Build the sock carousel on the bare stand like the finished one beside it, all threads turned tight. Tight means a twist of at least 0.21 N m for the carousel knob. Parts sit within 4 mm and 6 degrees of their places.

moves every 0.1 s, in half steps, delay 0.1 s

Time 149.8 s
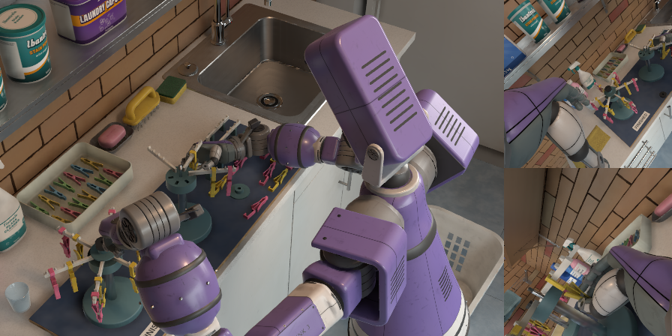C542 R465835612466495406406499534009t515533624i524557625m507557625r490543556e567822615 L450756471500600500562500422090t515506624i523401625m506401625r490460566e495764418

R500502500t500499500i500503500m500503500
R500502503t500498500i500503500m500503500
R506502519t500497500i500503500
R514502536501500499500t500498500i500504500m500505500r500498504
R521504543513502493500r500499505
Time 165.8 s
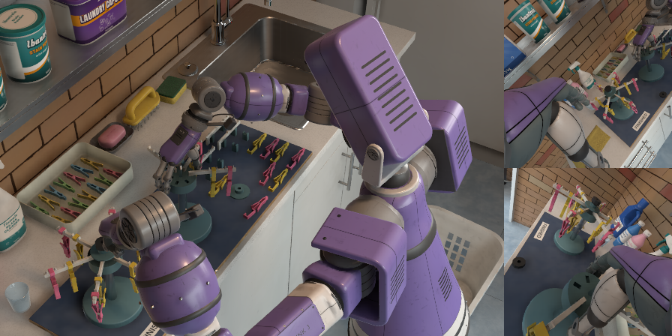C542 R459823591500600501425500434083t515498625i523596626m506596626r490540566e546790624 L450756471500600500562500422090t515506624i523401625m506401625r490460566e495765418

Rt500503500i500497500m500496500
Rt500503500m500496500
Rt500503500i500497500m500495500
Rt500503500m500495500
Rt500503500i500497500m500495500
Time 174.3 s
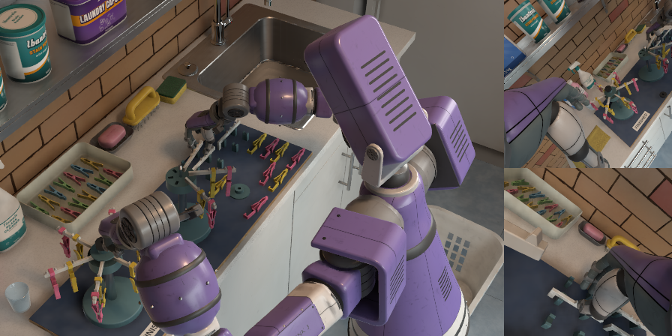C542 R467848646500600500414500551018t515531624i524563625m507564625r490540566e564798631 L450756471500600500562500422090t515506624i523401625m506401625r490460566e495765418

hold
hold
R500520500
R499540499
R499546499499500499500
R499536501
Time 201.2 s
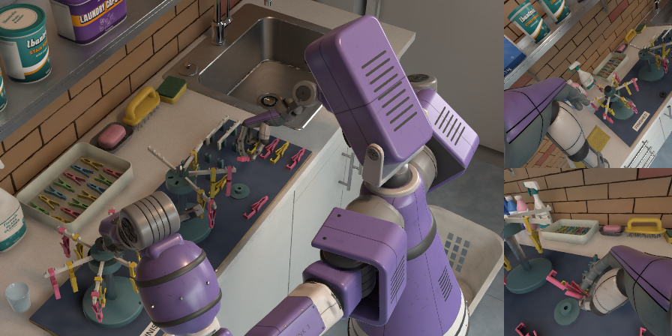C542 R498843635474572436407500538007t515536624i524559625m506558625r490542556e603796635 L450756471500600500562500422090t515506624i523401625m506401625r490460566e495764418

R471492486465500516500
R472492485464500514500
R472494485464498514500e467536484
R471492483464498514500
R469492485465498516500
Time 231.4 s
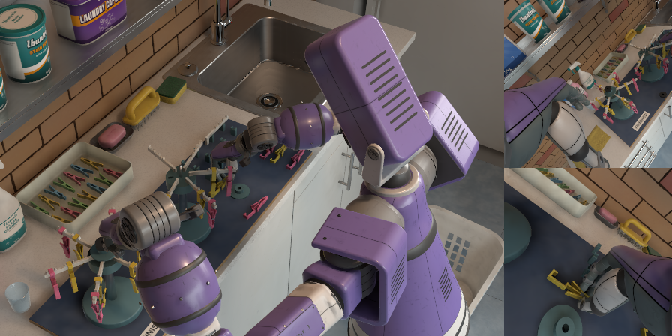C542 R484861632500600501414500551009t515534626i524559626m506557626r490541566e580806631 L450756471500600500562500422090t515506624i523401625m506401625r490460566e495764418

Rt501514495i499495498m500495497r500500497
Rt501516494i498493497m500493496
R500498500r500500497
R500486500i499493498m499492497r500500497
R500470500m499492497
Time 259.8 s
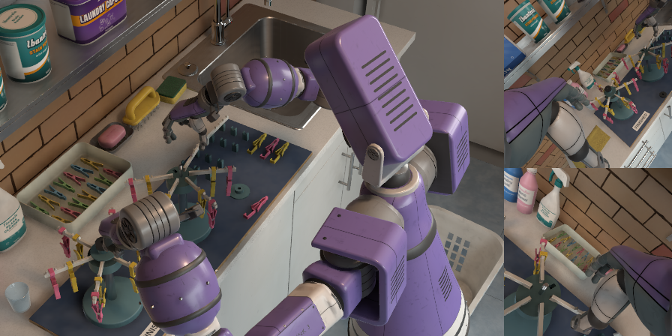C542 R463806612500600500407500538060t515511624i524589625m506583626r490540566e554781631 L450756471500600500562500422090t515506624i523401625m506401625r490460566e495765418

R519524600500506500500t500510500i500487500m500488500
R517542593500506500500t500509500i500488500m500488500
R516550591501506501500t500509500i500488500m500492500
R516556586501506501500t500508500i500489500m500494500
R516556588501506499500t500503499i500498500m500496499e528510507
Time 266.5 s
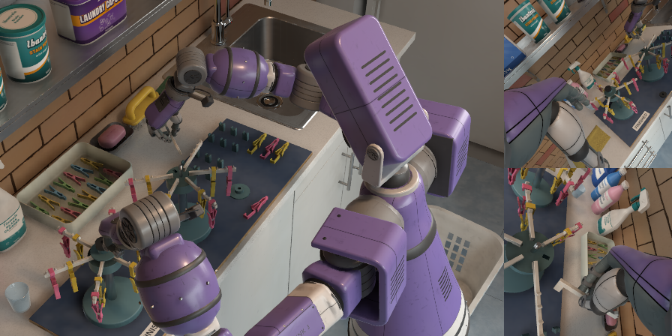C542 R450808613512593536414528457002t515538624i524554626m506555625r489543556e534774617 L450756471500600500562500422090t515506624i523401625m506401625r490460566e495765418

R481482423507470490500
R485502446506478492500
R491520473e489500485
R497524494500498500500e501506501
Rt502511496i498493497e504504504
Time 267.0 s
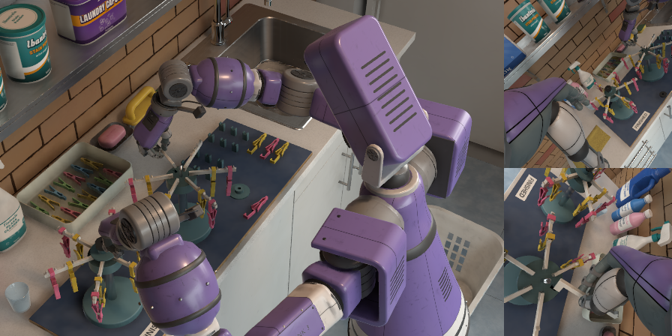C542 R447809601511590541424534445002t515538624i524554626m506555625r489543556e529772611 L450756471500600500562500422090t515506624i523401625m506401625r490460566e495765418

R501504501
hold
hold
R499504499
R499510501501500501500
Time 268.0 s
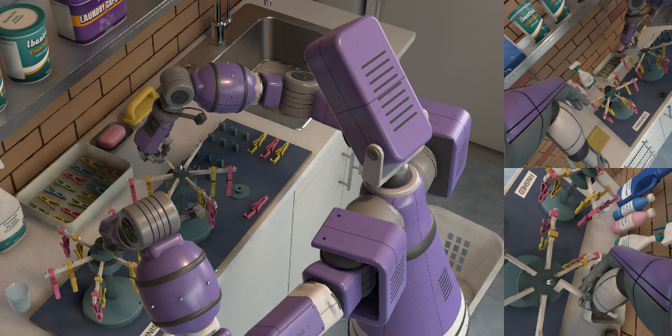C542 R447812600510590542423534445002t515538624i523554625m506554625r489543556e529774611 L450756471500600500562500422090t515506624i523401625m506401625r490460566e495765418

R501502501487500504500
R503504506480498505500
R504504510474496507500
R505506512473496509500
R505506512471498510500
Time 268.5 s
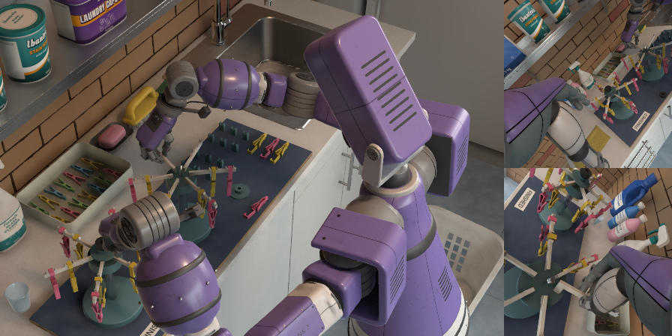C542 R447813602504597525423519439002t514538624i523554625m506554625r489543556e533778615 L450756471500600500562500422090t515506624i523401625m506401625r490460566e495765418

R504506510470498509500
R502506511470496509500
R502506511471496507500
R504506510474498507500
R502508509483498505500
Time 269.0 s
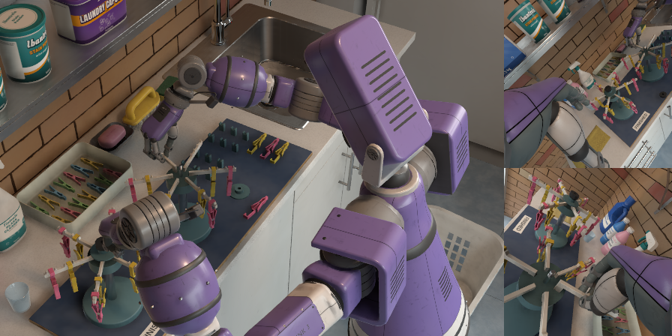C542 R448815603496600499424496435002t515538624i523554625m506554625r489543556e537784618 L450756471500600500562500422090t515506624i523401625m506401625r490460566e495765418

R501514504
R500516500
R500516500
R500512500
R500506500
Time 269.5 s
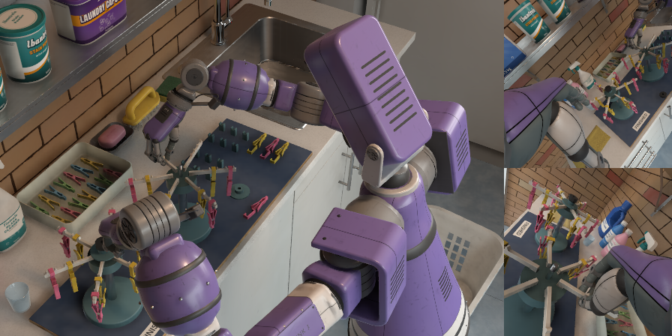C542 R448818604495600496425494434002t515538624i523554625m506554625r489543556e538786618 L450756471500600500562500422090t515506624i523401625m506401625r490460566e495765418

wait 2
Rt501506499i499497499m500497499
Rt501500500i500500501m500499500
Rt500499500i500501500m500501500
Rt500499500i500502500m500502500
Rt500498499i500502499m500503499
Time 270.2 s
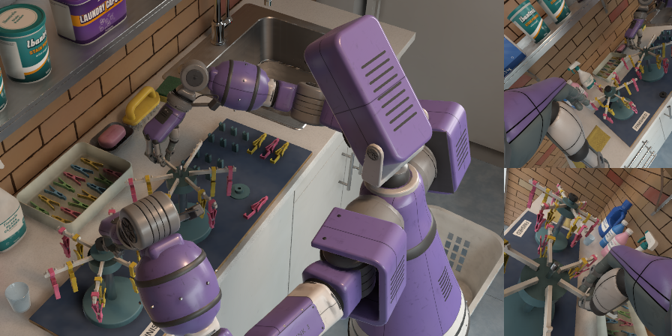C542 R448818604495600496425494434004t515536624i523555626m506555626r489543556e538786618 L450756471500600500562500422090t515506624i523401625m506401625r490460566e495765418

Rt500497500i500503500m500503500
Rt500493500i500508500m500508500r500499504
Rt500495500r501499505
Rm500505500r501499505
Rr500499505
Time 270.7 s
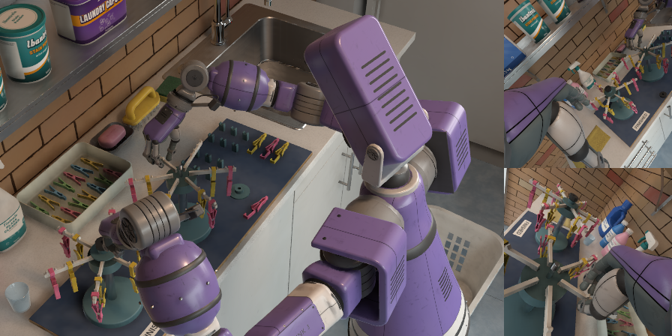C542 R448818604495600496425494434019t515530624i523563625m506564625r490542560e538786618 L450756471500600500562500422090t515506624i523401625m506401625r490460566e495765418

R501488501r500499505
R503468503r500499504
R513466520500508500500
R530484551500522500500r500500501
R545506578499532499500r500500501e563508548
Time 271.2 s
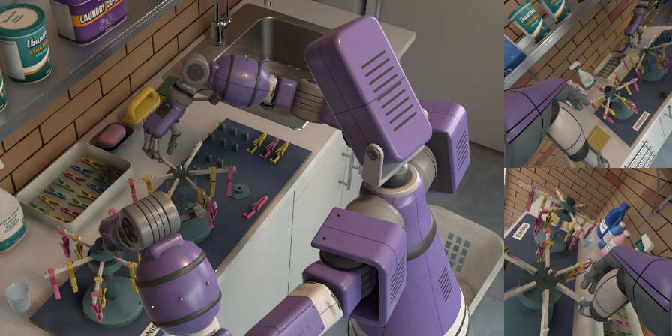C542 R449813607495600497422494437020t515530624i523564625m506564625r490540565e541785621 L450756471500600500562500422090t515506624i523401625m506401625r490460566e495765418

R554518591500538497500
R557526592500540497500
R557532592500540497500
R560532589500538497500
R562534585500538497500
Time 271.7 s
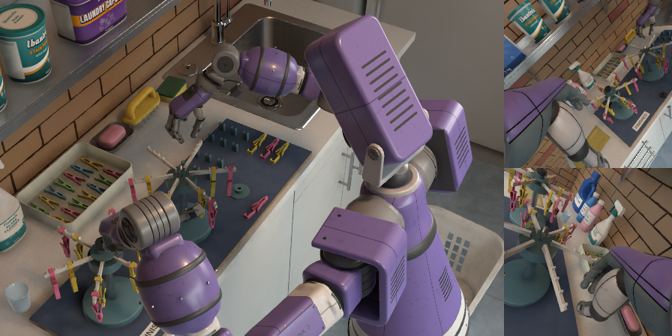C542 R464819630496600498406496467020t515530624i523564625m506564625r490540566e560788632 L450756471500600500562500422090t515506624i523401625m506401625r490460566e495764418

R565538582500540497500
R566540578500540497500
R568542574501538499500e577502519
R572546572501538499500e579498515
R574548568499538499500
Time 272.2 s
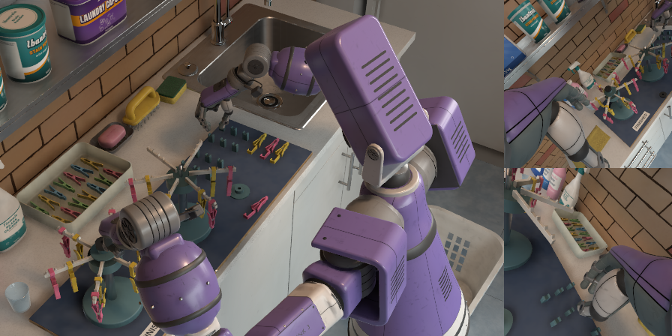C542 R479828649497600499400497499020t515530624i523564625m506564625r490540566e576790637 L450756471500600500562500422090t515506624i523401625m506401625r490460566e495765418

R575548567499540499500
R577550565500540497500
R575548567500540497500
R571548562500536497500
R564548558500534497500
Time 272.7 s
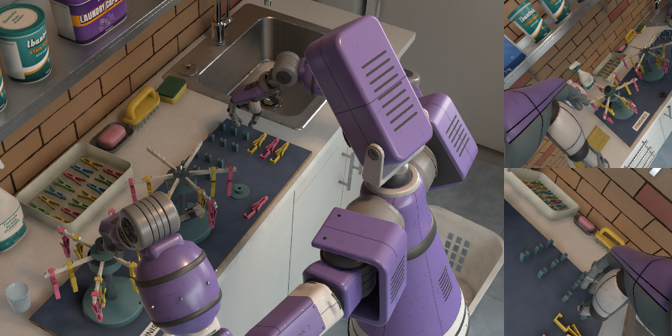C542 R501842668499600500407499537020t515530624i523564625m506564625r490540566e596790638 L450756471500600500562500422090t515506624i523401625m506401625r490460566e495764418

R548546543501526499500
R526544522
R508532506
R500514500
hold
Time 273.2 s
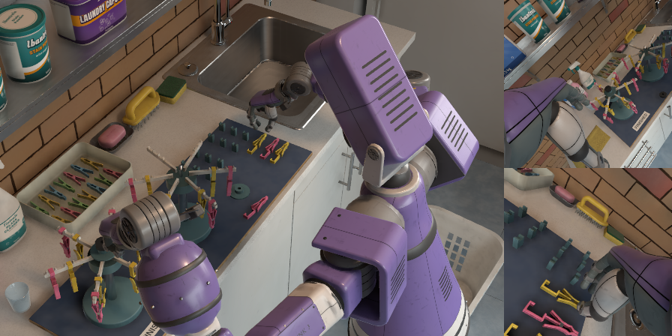C542 R509852675500600500414500550020t515530624i523564625m506564625r490540566e599792637 L450756471500600500562500422090t515506624i523401625m506401625r490460566e495764418

hold
R500522500
R499542499500502500500
R499548499
R499536501
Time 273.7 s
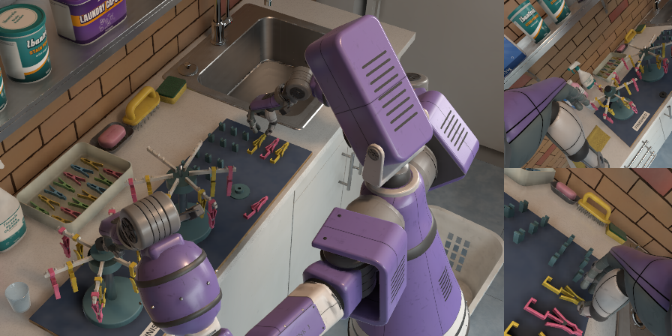C542 R509858675500600500414500551020t515530624i523564625m506564625r490540566e598794637 L450756471500600500562500422090t515506624i523401625m506401625r490460566e495764418

R500522503
R500508500
hold
hold
Rt500503501i500495500m500495500
hold
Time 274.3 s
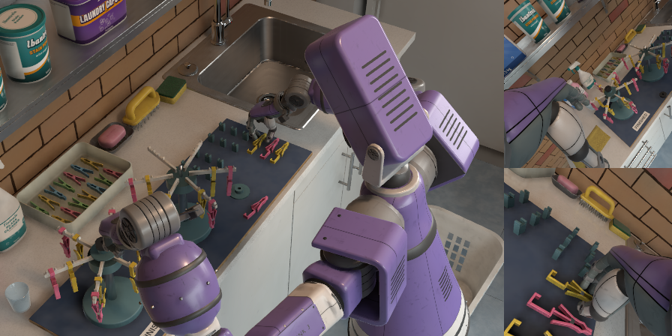C542 R509861676500600500414500551020t515530624i523564625m506564625r490540566e597796636 L450756471500600500562500422090t515506624i523401625m506401625r490460566e495764418

Rt500504500i500495500m500495500
Rt500506500i500495500m500495500
Rt500507500i500495500m500495500
Ri500494500m500495500
Rt500504498i500498499m500499499
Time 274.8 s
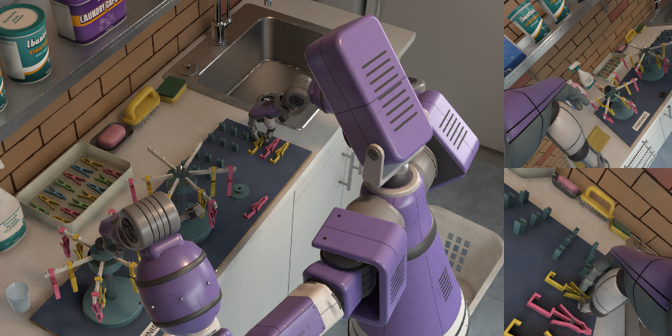C542 R509861675500600500414500551009t515533626i524557626m506557626r490540566e597795636 L450756471500600500562500422090t515506624i523401625m506401625r490460566e495764418

R500502500t501510497i499496498m500497498r500500499
Rt502515495i499494497m500494497r500500497
Rt502518494i498493497m499493496
R500492500r500500497
R500478500m499492496r500500497
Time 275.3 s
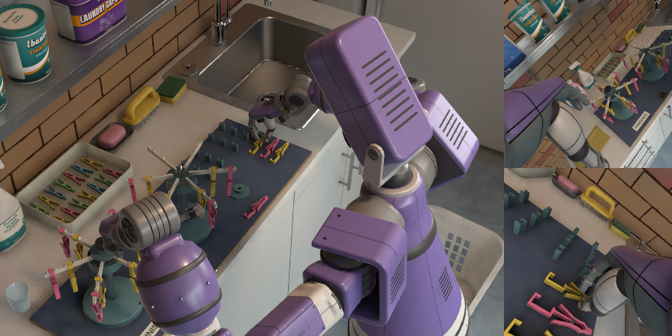C542 R509861675500600500414500551007t515535625i524556625m506556625r490540563e598795636 L450756471500600500562500422090t515506624i523401625m506401625r490460566e495764418

R500462500i499492497
R500456500r500500497
R500458500
R500468500r500501497
R500480500
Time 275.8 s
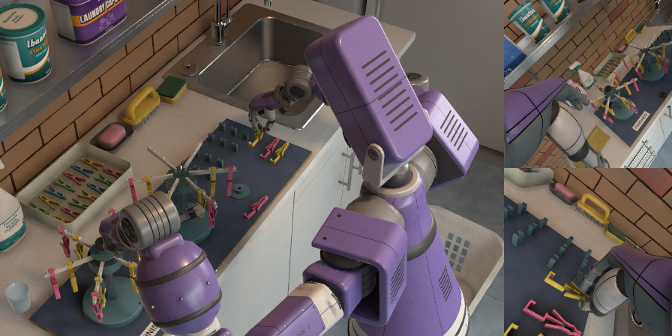C542 R509853675500600500414500551007t515535625i524556625m506557625r490540560e599792637 L450756471500600500562500422090t515506624i523401625m506401625r490460566e495764418

hold
Rr500501498
hold
hold
R492496486487500504500
R483492472474498510500e496496501
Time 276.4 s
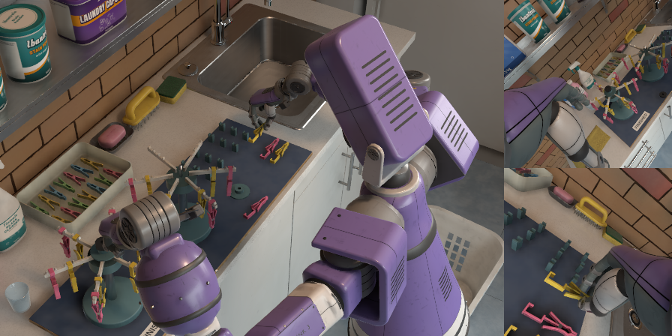C542 R509850675500600499414500551007t515535625i524556625m506557625r490542556e599791637 L450756471500600500562500422090t515506624i523401625m506401625r490460566e495764418

R477488464468496516500
R476488462465496516500
R478490461465496516500
R476490459465498516500
R476490459465498516500
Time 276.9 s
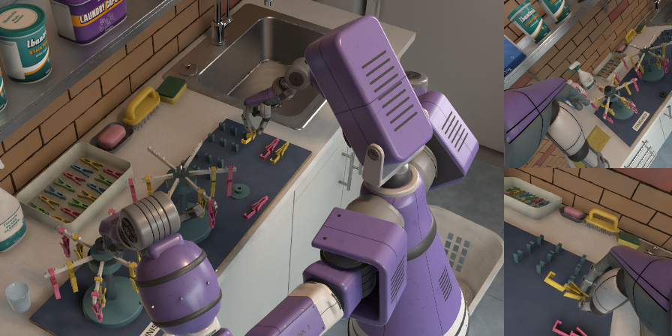C542 R503847664487595471412503548007t515535625i524556625m506557625r490542556e598793637 L450756471500600500562500422090t515506624i523401625m506401625r490460566e495764418

R476490459465496516500
R478490461465496516500
R478490461465496516500
R476490459465496516500
R476490459465496516500
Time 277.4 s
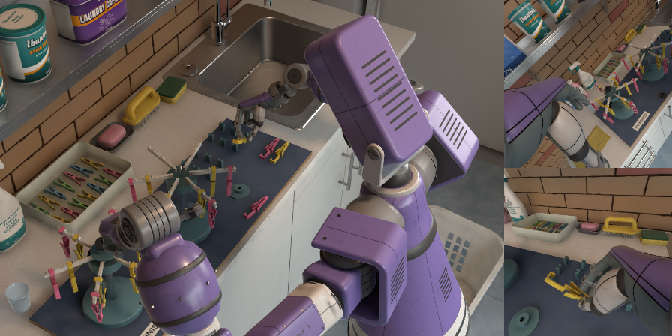C542 R496844653477579443410505544007t515535625i524556625m506557625r490542556e594798635 L450756471500600500562500422090t515506624i523401625m506401625r490460566e495764418

R476492459465498516500
R475494458465498516500
R476492459465496516500
R475492458464496514500
R475494458465496516500
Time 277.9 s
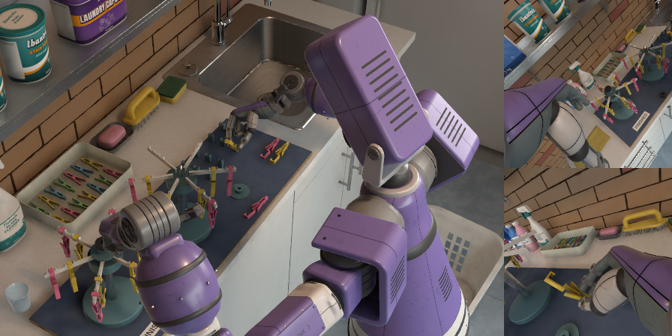C542 R490840641469553421408506539007t515535625i524556625m506557625r490542556e589806632 L450756471500600500562500422090t515506624i523401625m506401625r490460566e495764418

R475494458467496514500e478528482
R475494458467496514500e477528481
R475492458465498516500e474530478
R475494455465498516500
R474494454465496516500
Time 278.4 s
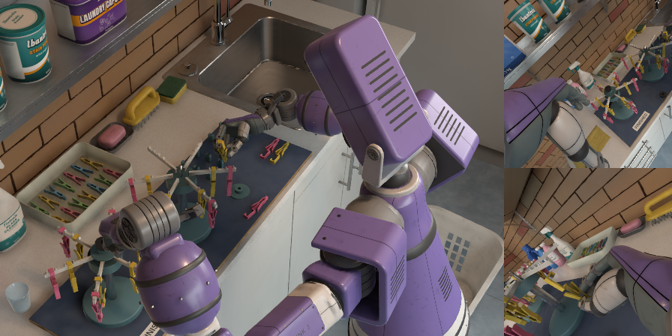C542 R484838631467526409407505535007t515535625i524556625m506557625r490542556e584813627 L450756471500600500562500422090t515506624i523401625m506401625r490460566e495765418

R471494451465496516500
R467492449467498514500
R464492443478498509500
R461492446490498504500
R466494455496500501500
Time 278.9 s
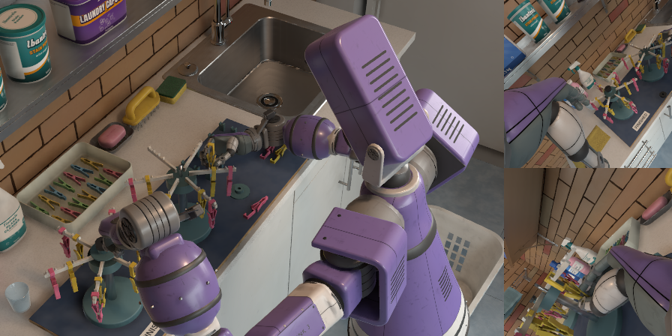C542 R474834616468495405405502532007t515535625i524556625m506557625r490542556e575822618 L450756471500600500562500422090t515506624i523401625m506401625r490460566e495764418

R476496468
R488498484
hold
R500500500
hold
R499500501
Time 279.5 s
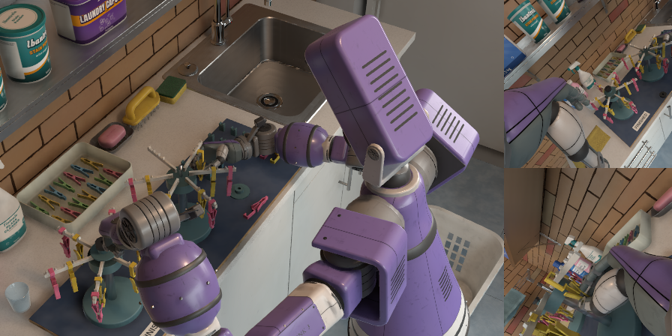C542 R470833610468494405405503532007t515535625i524556625m506557625r490542556e574823616 L450756471500600500562500422090t515506624i523401625m506401625r490460566e495764418

R491500502
R483500505
R477500508499498501500
R478502509
R486506505
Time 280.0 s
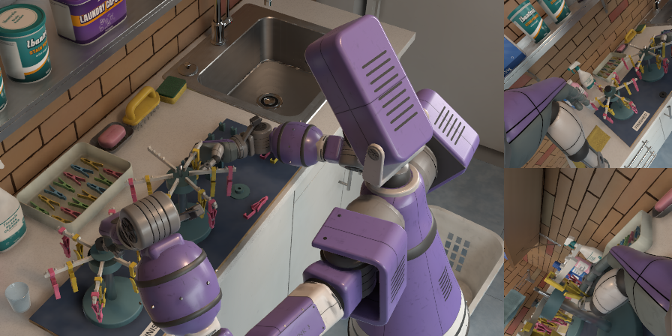C542 R466833612469493405405502531007t515535625i524556625m506557625r490542556e567822615 L450756471500600500562500422090t515506624i523401625m506401625r490460566e495764418

R496512501
R500510500
R500504500t503516495i498491497m500492497r500501500
hold
hold
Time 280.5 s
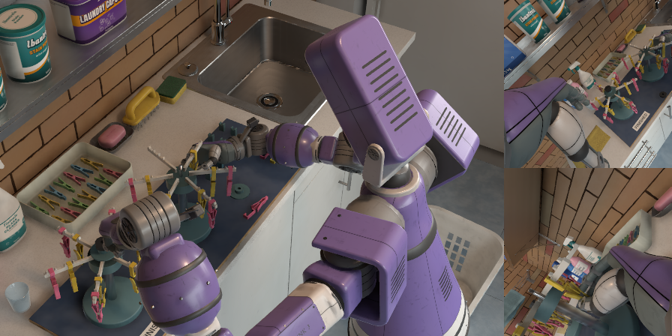C542 R465835612469493405405502531007t515535625i524556625m507556625r490543556e565822615 L450756471500600500562500422090t515506624i523401625m506401625r490460566e495764418

R500502500t501508498i499496499m499496499
Rt499500500i500501500m499500500r500499500
R500504500t500499500m499501500
Rt500499499i500502499m500502499
R500504500t500499499i500502499m500503499
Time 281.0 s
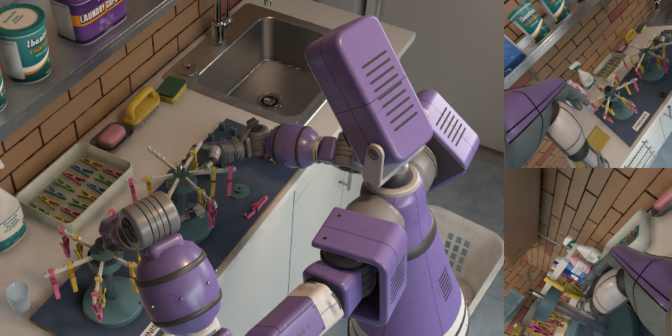C542 R465836612469493405405502531011t515532625i524558625m506558626r490542556e565822614 L450756471500600500562500422090t515506624i523401625m506401625r490460566e495764418

R501502504t500498500i500503500m500503500
R506502519t500495500i500506500m500506500r500499504
R514502536504500499500t500497500r500499505
R526504549514502495500r500498506e514478530
R535504552523502490500m500501500r500499506
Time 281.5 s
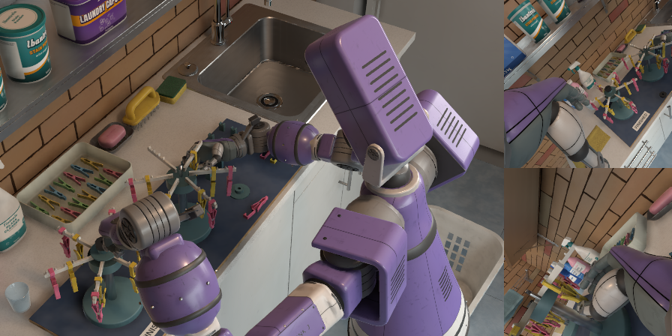C542 R468837618468497405405502532020t515529624i524564625m506564625r490541561e565819617 L450756471500600500562500422090t515506624i523401625m506401625r490460566e495764418

R542504548530502486500
R542502543535504484500r500500503
R541504541535504484500
R541504541535504484500
R541502541535502484500
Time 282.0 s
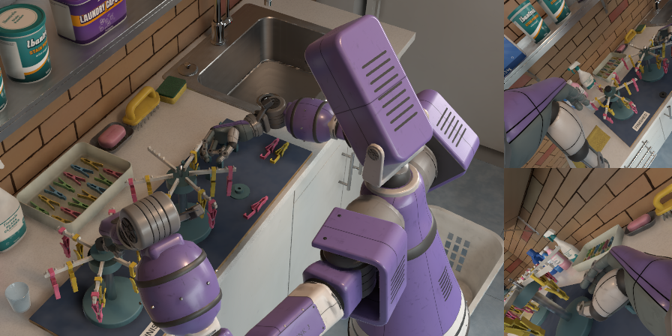C542 R479839630467529410407505536021t515529624i524564625m506564625r490540566e579812627 L450756471500600500562500422090t515506624i523401625m506401625r490460566e495764418

R539502540536502486500
R539502540536504486500
R540504537535504484500
R539504540535504484500
R539504540535502484500e536456521
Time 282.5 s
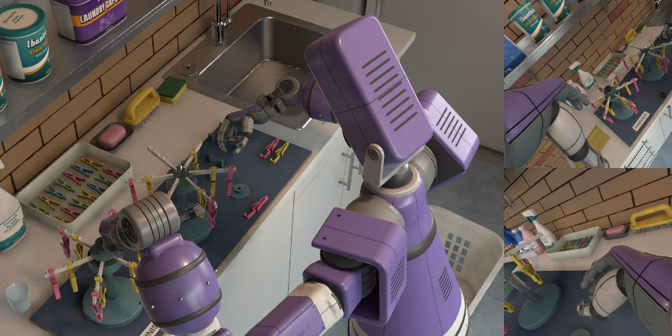C542 R489841641471560425409506540021t515529624i524564625m506564625r490540566e591804633 L450756471500600500562500422090t515506624i523401625m506401625r490460566e495764418

R539504540535504484500
R540504537535504484500
R540504537535504484500
R538504538535502484500
R538506538535502484500
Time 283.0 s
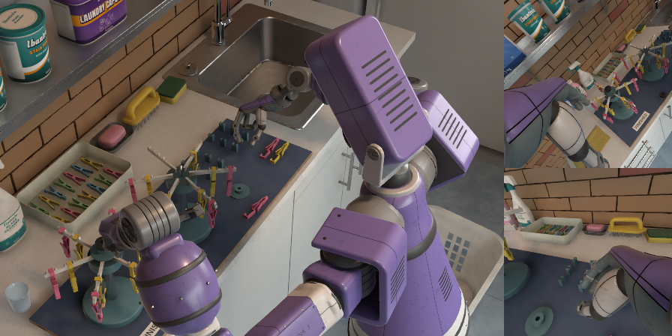C542 R500843652479583449411505545021t515529624i524564625m506564625r490540566e599793637 L450756471500600500562500422090t515506624i523401625m506401625r490460566e495764418

R538506538536504483500
R538508536535504484500
R538508536535504484500
R538508536535504484500
R538508536535502484500
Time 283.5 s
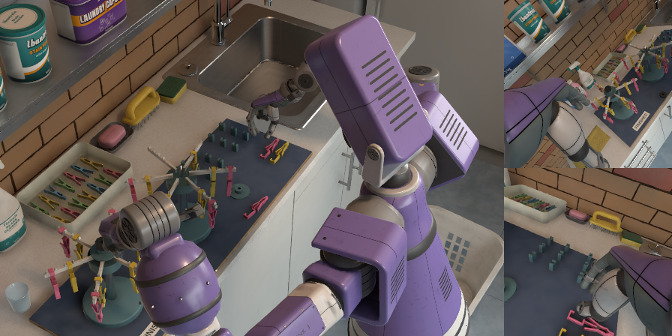C542 R510846663490597478413502549021t515529624i524564625m506564625r490540566e606787638 L450756471500600500562500422090t515506624i523401625m506401625r490460566e495764418

R538512536535502484500
R534518534532504484500
R522526521520502490500
R508532509
R501522501
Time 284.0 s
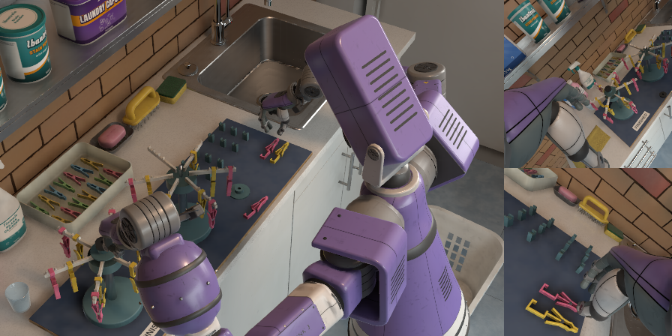C542 R518851670500600500414500551021t515529624i524564625m506564625r490540566e608786637 L450756471500600500562500422090t515506624i523401625m506401625r490460566e495764418

hold
hold
hold
R500522500
R500542500
R500548500
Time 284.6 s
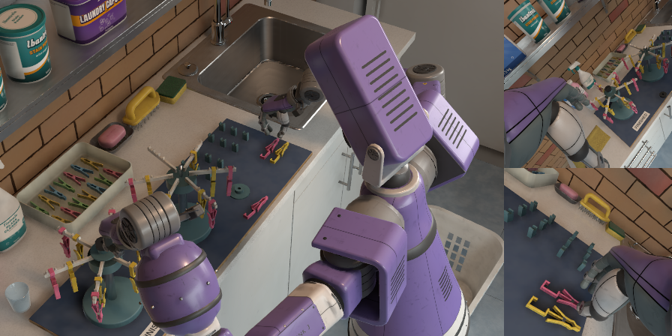C542 R518855670500600500414501551021t515529624i524564625m506564625r490540566e608788637 L450756471500600500562500422090t515506624i523401625m506401625r490460566e495764418

R499536501501500501500
R500520500
hold
R500500500
hold
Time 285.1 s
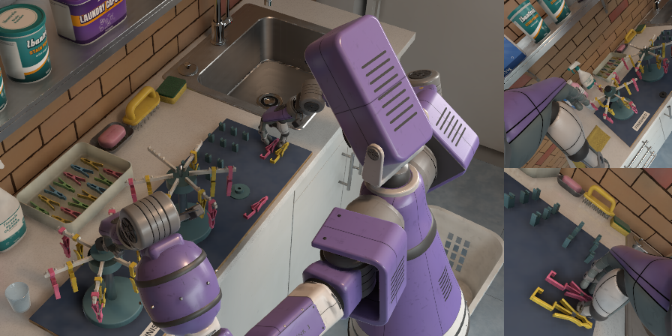C542 R518861670500600500414500551021t515529624i524564625m506564625r490540566e607790636 L450756471500600500562500422090t515506624i523401625m506401625r490460566e495764418

Rt500503500i500499500m500497500
Rt500505500i500496500m500495500
Rt500505500m500495500
Rt500505500i500496500m500495500
Rt500504500i500496500m500495500
Rt500504500i500496500m500495500
Rt500501499i500501500m500499499
